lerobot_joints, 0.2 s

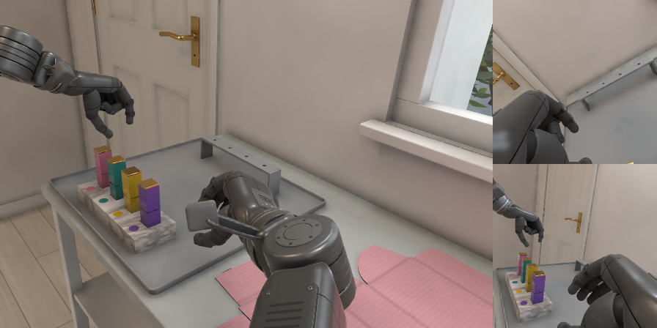R joints 57 78 -54 114 148 -38 -40, 431 -185 158, -9 71 -70, 66 57 50, 36, tips 15 21 124, 21 72 125, 4 72 125, -12 73 122, -28 75 109. L joints 90 52 -73 136 38 -94 85, 486 171 171, 31 -3 -95, -94 -14 -31, 22, tips 15 -21 124, 15 -72 125, 6 -44 73, -10 -40 66, -22 -39 60. Torso joints 184. Base. Camera 149 -551 472, 62 65 -44, 74 -68 5
{"right_j1.pos": 57.1, "right_j2.pos": 77.8, "right_j3.pos": -53.8, "right_j4.pos": 114.3, "right_j5.pos": 147.5, "right_j6.pos": -38.3, "right_j7.pos": -40.4, "right_grip.pos": 38, "right_thumb_x.pos": 15.0, "right_thumb_y.pos": 20.9, "right_thumb_z.pos": 124.5, "right_index_x.pos": 21.0, "right_index_y.pos": 72.4, "right_index_z.pos": 125.4, "right_middle_x.pos": 4.1, "right_middle_y.pos": 72.3, "right_middle_z.pos": 125.4, "right_ring_x.pos": -12.4, "right_ring_y.pos": 73.0, "right_ring_z.pos": 121.7, "right_little_x.pos": -27.6, "right_little_y.pos": 74.8, "right_little_z.pos": 109.4, "left_j1.pos": 90.2, "left_j2.pos": 52.0, "left_j3.pos": -73.3, "left_j4.pos": 136.2, "left_j5.pos": 37.8, "left_j6.pos": -94.5, "left_j7.pos": 85.0, "left_grip.pos": 22, "left_thumb_x.pos": 14.8, "left_thumb_y.pos": -21.3, "left_thumb_z.pos": 124.1, "left_index_x.pos": 15.0, "left_index_y.pos": -71.9, "left_index_z.pos": 125.3, "left_middle_x.pos": 6.2, "left_middle_y.pos": -43.8, "left_middle_z.pos": 73.1, "left_ring_x.pos": -9.8, "left_ring_y.pos": -40.4, "left_ring_z.pos": 65.9, "left_little_x.pos": -21.7, "left_little_y.pos": -39.1, "left_little_z.pos": 59.6, "t1.pos": 183.9, "forward.pos": 0.0, "left.pos": 0.0, "turn_left.pos": 0.0}

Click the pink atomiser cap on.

{"right_j1.pos": 57.1, "right_j2.pos": 77.8, "right_j3.pos": -53.8, "right_j4.pos": 114.3, "right_j5.pos": 147.5, "right_j6.pos": -38.3, "right_j7.pos": -40.4, "right_grip.pos": 38, "right_thumb_x.pos": 15.1, "right_thumb_y.pos": 20.5, "right_thumb_z.pos": 124.5, "right_index_x.pos": 20.9, "right_index_y.pos": 71.9, "right_index_z.pos": 125.7, "right_middle_x.pos": 4.1, "right_middle_y.pos": 72.3, "right_middle_z.pos": 125.4, "right_ring_x.pos": -12.5, "right_ring_y.pos": 72.9, "right_ring_z.pos": 121.8, "right_little_x.pos": -27.5, "right_little_y.pos": 75.1, "right_little_z.pos": 109.4, "left_j1.pos": 90.4, "left_j2.pos": 49.9, "left_j3.pos": -77.0, "left_j4.pos": 135.9, "left_j5.pos": 27.9, "left_j6.pos": -100.9, "left_j7.pos": 86.3, "left_grip.pos": 22, "left_thumb_x.pos": 15.0, "left_thumb_y.pos": -21.2, "left_thumb_z.pos": 124.1, "left_index_x.pos": 14.9, "left_index_y.pos": -71.5, "left_index_z.pos": 125.2, "left_middle_x.pos": 6.2, "left_middle_y.pos": -43.7, "left_middle_z.pos": 74.1, "left_ring_x.pos": -9.8, "left_ring_y.pos": -40.4, "left_ring_z.pos": 66.0, "left_little_x.pos": -21.5, "left_little_y.pos": -39.5, "left_little_z.pos": 59.6, "t1.pos": 183.9, "forward.pos": 0.0, "left.pos": 0.0, "turn_left.pos": 0.0}
